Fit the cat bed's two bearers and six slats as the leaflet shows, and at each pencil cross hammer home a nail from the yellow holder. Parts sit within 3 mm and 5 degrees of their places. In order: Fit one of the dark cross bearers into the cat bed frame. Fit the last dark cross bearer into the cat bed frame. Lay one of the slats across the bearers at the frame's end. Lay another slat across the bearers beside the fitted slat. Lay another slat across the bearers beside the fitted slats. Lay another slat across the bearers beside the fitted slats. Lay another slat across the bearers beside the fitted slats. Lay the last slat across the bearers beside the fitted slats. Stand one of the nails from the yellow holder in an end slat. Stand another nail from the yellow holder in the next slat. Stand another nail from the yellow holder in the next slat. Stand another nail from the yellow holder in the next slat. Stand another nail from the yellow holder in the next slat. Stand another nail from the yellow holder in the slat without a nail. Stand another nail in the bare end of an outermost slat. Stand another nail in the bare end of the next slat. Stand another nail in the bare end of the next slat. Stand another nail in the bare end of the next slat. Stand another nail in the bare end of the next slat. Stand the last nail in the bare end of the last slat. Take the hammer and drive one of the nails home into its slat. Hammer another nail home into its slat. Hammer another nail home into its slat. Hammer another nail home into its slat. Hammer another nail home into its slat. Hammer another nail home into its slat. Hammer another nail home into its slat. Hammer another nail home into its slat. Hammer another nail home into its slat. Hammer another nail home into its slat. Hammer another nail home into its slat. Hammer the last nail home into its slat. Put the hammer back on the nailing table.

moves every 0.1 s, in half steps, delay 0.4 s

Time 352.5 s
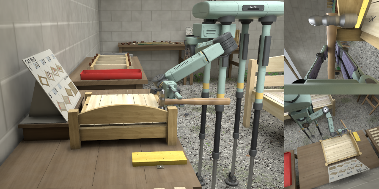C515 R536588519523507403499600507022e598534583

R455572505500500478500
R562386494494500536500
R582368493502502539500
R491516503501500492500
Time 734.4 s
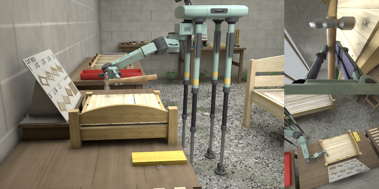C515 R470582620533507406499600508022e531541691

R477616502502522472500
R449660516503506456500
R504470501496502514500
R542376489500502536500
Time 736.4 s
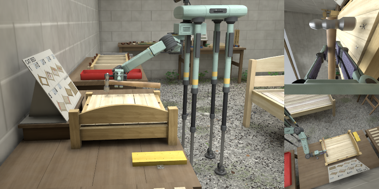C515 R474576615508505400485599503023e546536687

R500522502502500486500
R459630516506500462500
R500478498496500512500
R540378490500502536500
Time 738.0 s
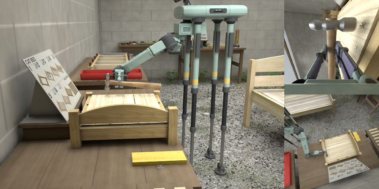C515 R474577615508505400485599503023e546536687

R502518502504500486500
R457630515504500462500
R496484497496500510500
R547344487500502540500
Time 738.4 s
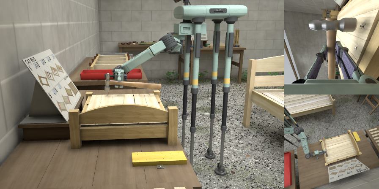C515 R474577615508505400485599503023e546536687

R517418505502502502500
R460562524504500464500
R455594517501500468500
R491540505
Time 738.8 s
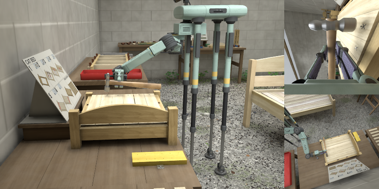C515 R474577615508505400485599504023e546536687

R508504501
R502502500
hold
hold
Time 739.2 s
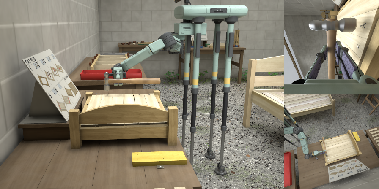C515 R470583618509506401500600506022e544534688

hold
hold
R540432488498490528500e541462498
R568390480497482544500e561444498
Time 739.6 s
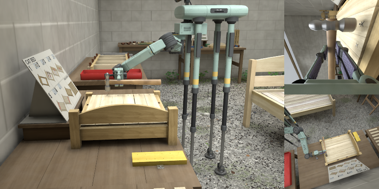C515 R471583618508507401499600507022e545535687

R516488486498484510500e488506502
R426652508505492456500
R429632513502498464500
R526442502495502519500
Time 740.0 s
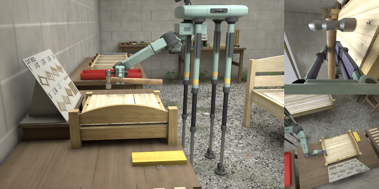C515 R476575617511507401487599505022e547533687

R582360493504506541500
R517474495504502503500
R419652511510502453500
R444602511504502472500
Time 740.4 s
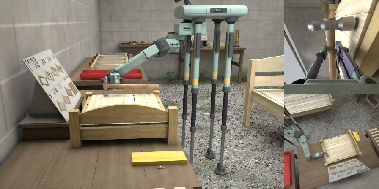C515 R469588617519504402497600503023e535542689

R551396496495500532500
R574372492502504537500
R494514499499500492500
R415664515504500452500
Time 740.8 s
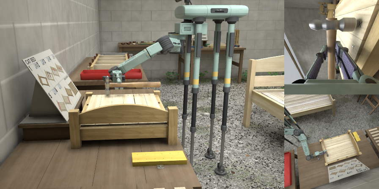C515 R469589616520503402500600503025e539539688

R464562508499500484500e454530509
R566364492495502542500
R564390494500502528500
R473556504503498480500
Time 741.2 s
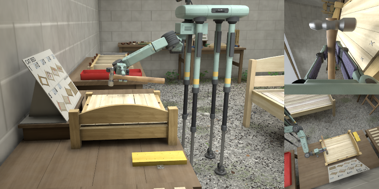C515 R473583616517508402493600507022e547533687

R413666514504500452500
R483522505497502495500
R578352492497502546500
R552414492500502524500
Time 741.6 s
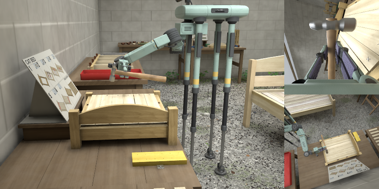C515 R479574615516509402484599506023e550528687

R448602508507502467500
R419654515507502457500
R506478501499500508500
R578354492503504545500e616394484
